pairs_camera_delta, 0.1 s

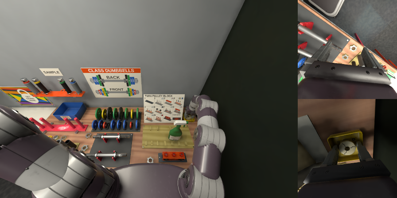R 369 165 919, 0 71 70, 100 3 -3, 58. L -402 352 544, 0 71 70, -91 30 -30, 94. Base. Camera 1535, 0 -71 -70

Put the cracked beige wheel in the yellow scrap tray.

R: position x=+0 y=+0 z=+1 rotation rx=+0.1 ry=+0.0 rz=+0.0 grip=+5 | L: position x=+0 y=+0 z=+0 rotation rx=+0.1 ry=+0.0 rz=+0.0 | base forward=+0 left=+0 turn_left=+0.0
